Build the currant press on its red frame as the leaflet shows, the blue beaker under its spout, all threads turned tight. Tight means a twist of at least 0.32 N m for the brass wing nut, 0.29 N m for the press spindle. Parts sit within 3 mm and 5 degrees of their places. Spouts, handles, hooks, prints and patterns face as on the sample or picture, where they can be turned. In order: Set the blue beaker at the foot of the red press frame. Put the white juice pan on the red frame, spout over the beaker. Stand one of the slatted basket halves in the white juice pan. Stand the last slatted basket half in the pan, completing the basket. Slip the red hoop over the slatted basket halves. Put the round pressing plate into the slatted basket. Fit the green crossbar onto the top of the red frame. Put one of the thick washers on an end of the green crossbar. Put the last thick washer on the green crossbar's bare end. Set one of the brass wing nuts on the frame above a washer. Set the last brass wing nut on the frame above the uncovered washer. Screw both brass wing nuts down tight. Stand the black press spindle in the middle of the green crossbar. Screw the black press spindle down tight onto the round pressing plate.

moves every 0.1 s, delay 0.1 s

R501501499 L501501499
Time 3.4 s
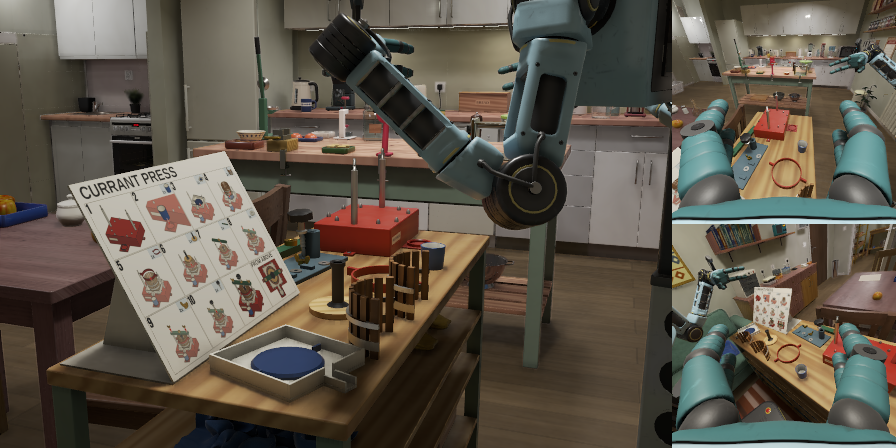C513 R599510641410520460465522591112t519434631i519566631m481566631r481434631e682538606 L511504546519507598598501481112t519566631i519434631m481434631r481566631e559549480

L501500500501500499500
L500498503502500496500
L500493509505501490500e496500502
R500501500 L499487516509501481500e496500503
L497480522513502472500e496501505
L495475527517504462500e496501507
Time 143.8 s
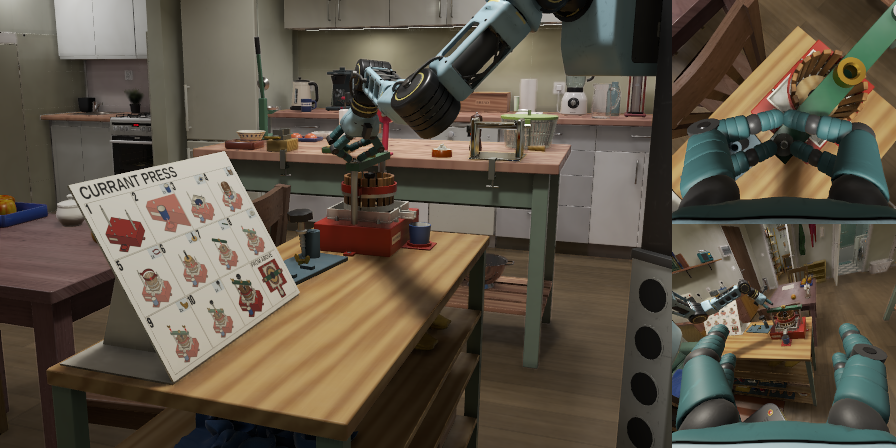C513 R675499670403520511515522596112t519434631i519566631m481566631r481434631e728528594 L507558659481585550593500536000t519506608i519493608m481485610r481514610e535524555

hold
L499500497
L499501497
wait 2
L499501497i500501499
L499499497t500504500i500496500m500500498r500500498
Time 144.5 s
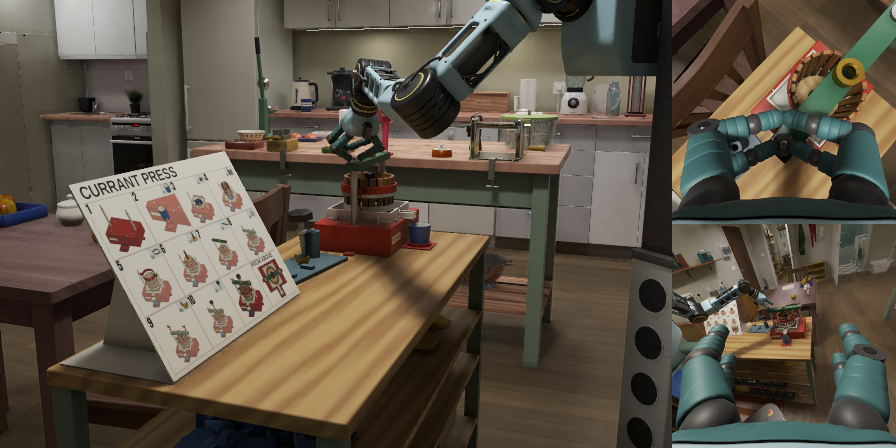C513 R675499670403520511515522596112t519434631i519566631m481566631r481434631e728528594 L507558660481585550593500536000t519506608i519493608m481485610r481514610e535524555

L499493497t500513501i500489501m500494499r500506499
L499487497t500515501i500484501m500490500r500510500
L499483497t500514501i500486501r500510501
L499483497
L499489497r500503500
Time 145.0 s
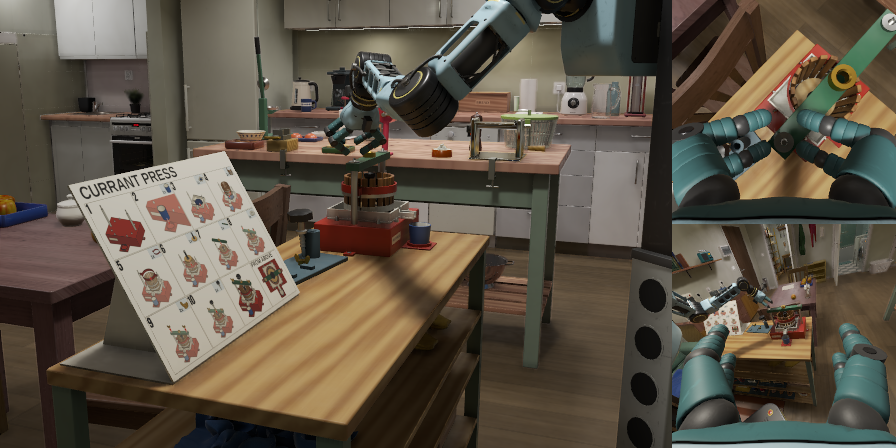C513 R675499670403520511515522596112t519434631i519566631m481566631r481434631e728528594 L507554660481585550593500536025t519520609i519479609m481478609r481522609e534523555

Lt500502500
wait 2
Lm500499500
Lt500505507i500495507m500495507r500505507
Lt500517517i500482517m500482517r500518517
Lt500530520i500468521m500468521r500532521
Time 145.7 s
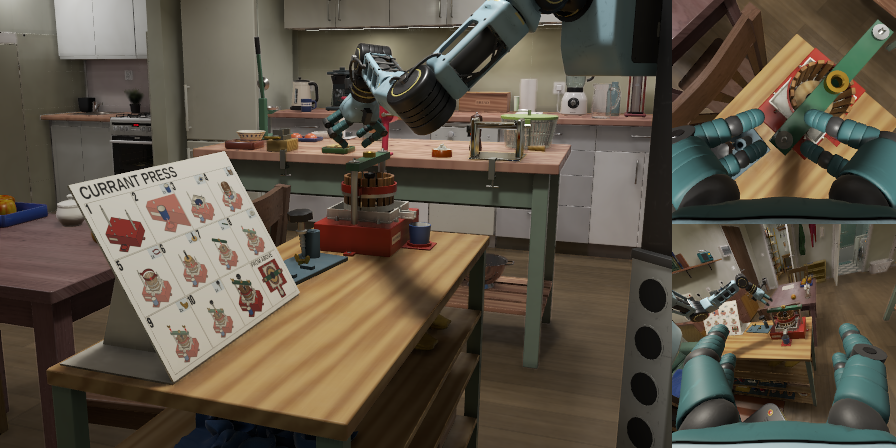C513 R675499670403520511515522596112t519434631i519566631m481566631r481434631e728528594 L507551660481585550593500536035t519526611i519474611m481474611r481525611e533523555

Lt500533513i500468515m500468515r500532515
Lt500522506i500474506m500474506r500526506
Lt500512501
hold
hold
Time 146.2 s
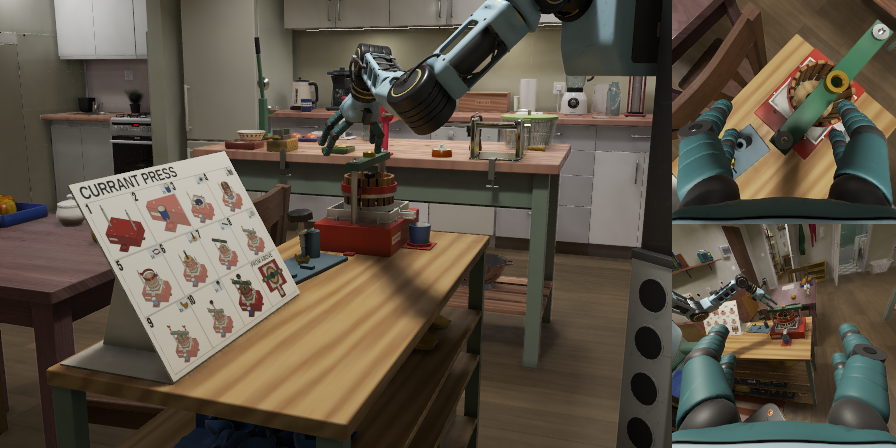C513 R675499670403520511515522596112t519434631i519566631m481566631r481434631e728528594 L507551660481585550593500536112t519564631i519436631m481436631r481564631e533523555

L496496489t500495500i500506500m500507500r500493500
L490491479t500488500i500512500m500513500r500487500
L482489464500499500500i500512500r500488500
L473491452t500490500i500511500m500511500r500489500
R499500497 L466499445500497499500t500490500i500511500m500511500r500488500
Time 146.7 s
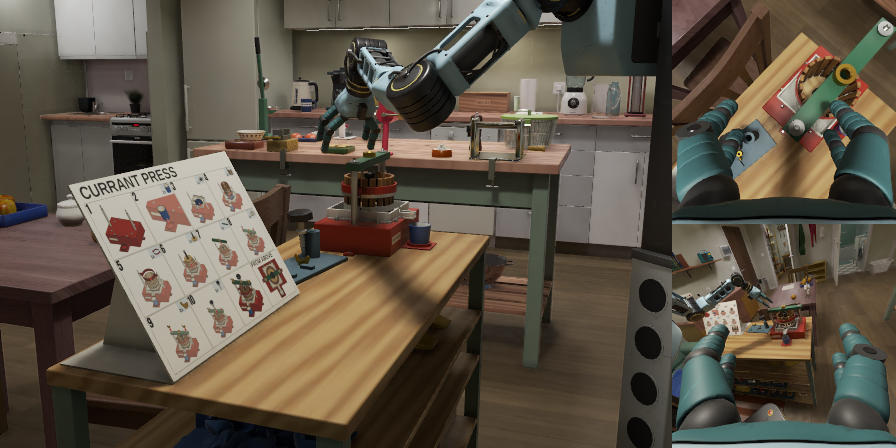C513 R675499670403520511515522596112t519434631i519566631m481566631r481434631e728528594 L503547652480584550593501536093t519555632i519445631m481446631r481554631e532521550

L461509443500496499500t500489500i500511500m500512500r500488500
L458522446499495500500t500490500i500511500m500511500r500489500
L458532450499495500500t500490500i500511500m500511500r500489500
L458539455499494500500t500489500i500511500m500512500r500488500
L459544458498493499500t500489500i500511500m500512500r500488500
